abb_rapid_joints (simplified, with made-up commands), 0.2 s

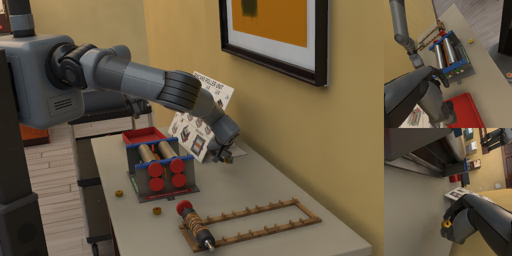R joints 18 80 -46 104 121 -17 -104, 545 -327 43, 60 -4 -80, 16 98 8, 18, tips 17 30 123, 25 65 124, 6 64 124, -13 41 60. L joints 69 55 -72 126 79 -65 -22, 450 17 190, 22 26 -94, 22 93 31, 20, tips 17 -21 108, 26 -71 109, 6 -44 75, -13 -40 67. Torso joints 767. Base. Camera -698 -1267 666, 72 63 -31, 64 -77 -8
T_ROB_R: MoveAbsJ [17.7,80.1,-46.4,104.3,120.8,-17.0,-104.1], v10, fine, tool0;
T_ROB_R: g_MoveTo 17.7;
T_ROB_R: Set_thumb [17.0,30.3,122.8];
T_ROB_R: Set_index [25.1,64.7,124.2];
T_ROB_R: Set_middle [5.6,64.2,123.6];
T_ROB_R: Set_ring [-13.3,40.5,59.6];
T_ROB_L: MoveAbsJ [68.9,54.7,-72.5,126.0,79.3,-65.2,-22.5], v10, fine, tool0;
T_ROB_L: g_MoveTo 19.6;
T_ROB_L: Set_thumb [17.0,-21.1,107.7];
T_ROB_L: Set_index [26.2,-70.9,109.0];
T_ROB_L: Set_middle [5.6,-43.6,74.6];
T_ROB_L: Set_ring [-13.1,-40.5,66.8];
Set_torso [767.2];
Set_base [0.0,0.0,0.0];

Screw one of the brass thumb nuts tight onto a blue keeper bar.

T_ROB_R: MoveAbsJ [21.5,88.1,-47.4,111.7,120.0,-16.1,-95.9], v300, fine, tool0;
T_ROB_R: g_MoveTo 2.7;
T_ROB_R: Set_thumb [17.0,42.3,119.8];
T_ROB_R: Set_index [25.1,58.7,123.2];
T_ROB_R: Set_middle [5.6,58.2,122.6];
T_ROB_R: Set_ring [-13.3,41.5,57.6];
T_ROB_L: MoveAbsJ [69.0,54.9,-72.3,126.1,79.6,-65.3,-22.5], v10, fine, tool0;
T_ROB_L: g_MoveTo 19.5;
T_ROB_L: Set_thumb [17.0,-21.2,107.7];
T_ROB_L: Set_index [26.4,-70.9,108.9];
T_ROB_L: Set_middle [5.6,-43.8,74.4];
T_ROB_L: Set_ring [-13.2,-40.2,66.4];
Set_torso [765.0];
